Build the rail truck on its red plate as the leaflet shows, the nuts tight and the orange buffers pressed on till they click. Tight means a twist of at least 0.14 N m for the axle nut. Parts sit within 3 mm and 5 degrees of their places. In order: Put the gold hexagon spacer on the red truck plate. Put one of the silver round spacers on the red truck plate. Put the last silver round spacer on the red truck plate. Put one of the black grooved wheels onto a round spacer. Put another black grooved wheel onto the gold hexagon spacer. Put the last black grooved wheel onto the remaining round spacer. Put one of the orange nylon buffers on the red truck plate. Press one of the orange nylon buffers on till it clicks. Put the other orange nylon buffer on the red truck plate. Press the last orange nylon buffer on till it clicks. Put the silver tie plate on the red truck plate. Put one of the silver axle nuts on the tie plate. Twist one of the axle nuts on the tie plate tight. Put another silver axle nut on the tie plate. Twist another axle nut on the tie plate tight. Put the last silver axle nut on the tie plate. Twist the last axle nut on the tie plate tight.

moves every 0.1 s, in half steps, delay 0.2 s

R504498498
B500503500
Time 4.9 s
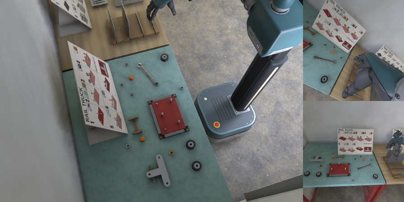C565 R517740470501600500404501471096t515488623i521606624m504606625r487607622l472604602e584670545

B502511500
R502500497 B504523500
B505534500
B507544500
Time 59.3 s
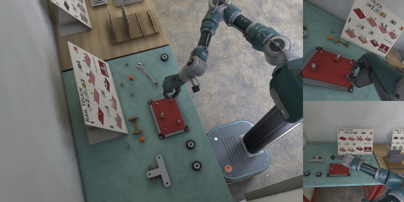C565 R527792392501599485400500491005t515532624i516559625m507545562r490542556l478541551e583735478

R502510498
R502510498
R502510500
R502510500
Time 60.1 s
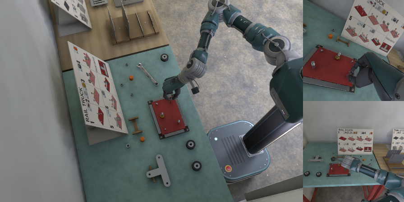C565 R527796392501599485400500491005t515532624i516559625m507545562r490543556l478541551e583736477

R502510500
R502512500
R502512498
R502510498
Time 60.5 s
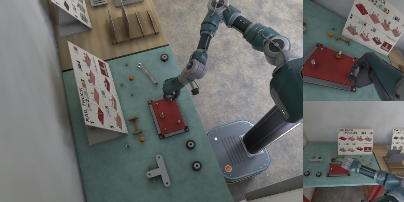C565 R527798392501599485400500491005t515532624i516559625m507545562r490543556l478541551e583737477

R502510498
R502510498
R502510498
R502510498
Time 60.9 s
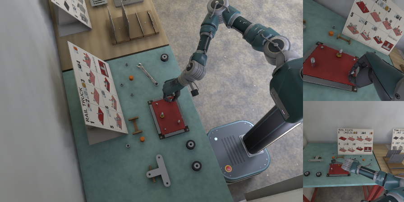C565 R527801392501599485400500491006t515532624i516559625m507545562r490543556l478541551e583738477

R502510498
R502510498
R502510500
R502510500
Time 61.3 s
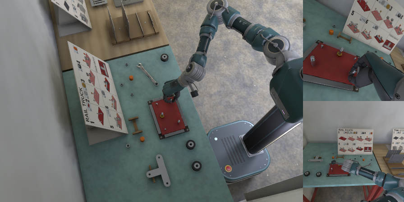C565 R527803391501599485400500491006t515532624i516559625m507545562r490543556l478541551e582739476

R502508498
R502506498
R502498498
Rt502512496i501490497r500501500
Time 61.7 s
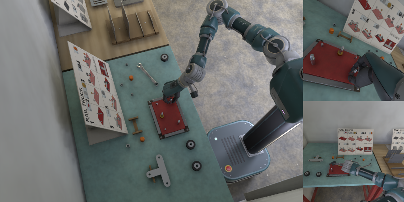C565 R527805391501599485400500491005t515532624i516559625m507545562r490543556l478541551e582740476

hold
R502500500
hold
hold
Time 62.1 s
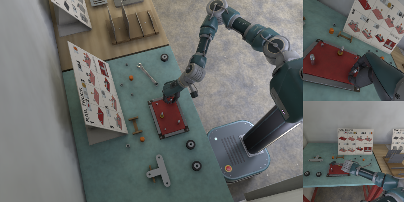C565 R527805392501599485400500491006t515532624i516559625m507545562r490543556l478542551e582740476

Rt501511497i501491497
R502502498t501505499i501496499
Rt500499500i500501500
R502498498
R502480498t500499500i500502500
R500454496t500498500i499502500
R496428490500506500500t500496500i499504500
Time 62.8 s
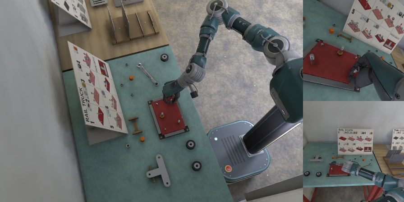C565 R527805392501599485400500491008t515530624i516561625m507545562r490543556l478542551e582739476

R487418481500514498500t500491500i499511500m500499505r500498504l500499504
R468426460500516498500m500499504r500499503l500499503
R449448442500516500500m500499507r500498507l501498506
R438480429502516500500i500503500m499500506r500499504l501500503e428518427
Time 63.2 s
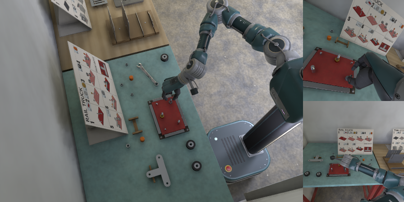C565 R524790389501599485400500498018t515524624i515568625m507544565r490542558l478541553e577738473

R436504425502516500500m499500506r500500504l500500503e430520415
R434516423500516502500m500500504r500500502l500500502e438524409
R434520423500518502500r500500502e445524407
R434522425500518502500m500500502r500500502
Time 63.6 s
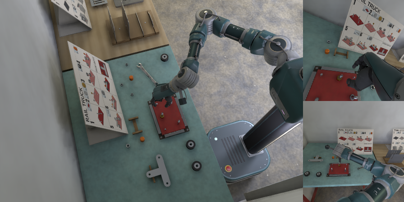C565 R510787374500599485400501510023t515520624i515573625m506543572r490541563l478540557e562742455

R434522425500516502500r500500502l501500501
R434522425500516502500r500499501
R434520425500518502500r500499501
R434522425500518502500e477506391
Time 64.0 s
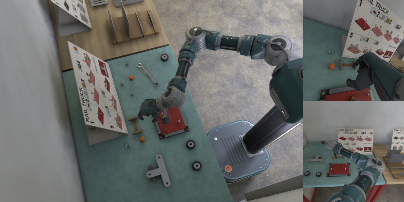C565 R496792358498599486402501522023t515520624i515573625m506543574r490541566l479540559e553746434

R434526427500516502500e485502391
R445532437500516502500e493504394
R458536450500516502500e501510406
R472534469e505510438
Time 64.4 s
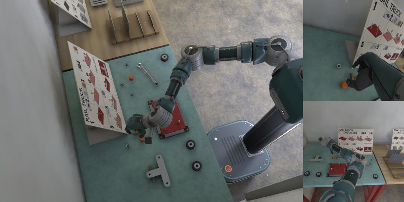C565 R481797342496599486406501534023t515520624i515573625m506543574r490540566l479540559e549747410

R487530487500504504500e504510468
R496518498
hold
hold
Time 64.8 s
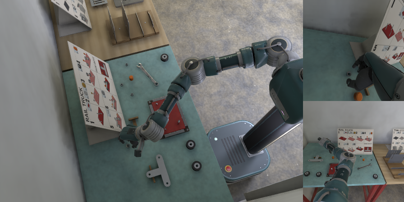C565 R476804336495599487408500540023t515520624i515573625m506543574r490540566l479540559e550749402

hold
R502508498t500505500i500496500
R502516496498500500500
R502518496i500496500
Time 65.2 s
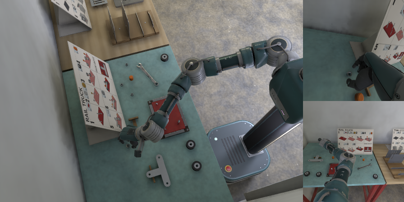C565 R476805337494599487408500540022t515521624i515573625m506543574r490540566l479540559e550749401

R502514498t500504500i500496500
Ri500496500
Rt500504500i500496500
Rt500504500i500496500
